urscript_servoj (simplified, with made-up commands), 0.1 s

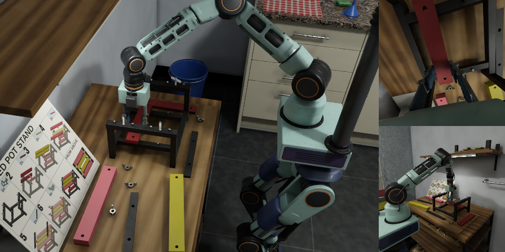R joints 18 54 43 83 -40 60 -56, 601 81 90, 0 0 -100, -100 0 0, 44. Torso joints 376. Base. Camera 279 1202 1064, 9 -77 -64, -99 -16 5
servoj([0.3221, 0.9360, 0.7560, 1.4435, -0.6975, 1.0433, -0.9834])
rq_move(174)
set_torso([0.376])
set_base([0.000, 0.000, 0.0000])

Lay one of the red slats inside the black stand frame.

servoj([0.3182, 0.9419, 0.7503, 1.4458, -0.7020, 1.0340, -0.9788])
rq_move(194)
set_base([0.000, 0.000, -0.0001])
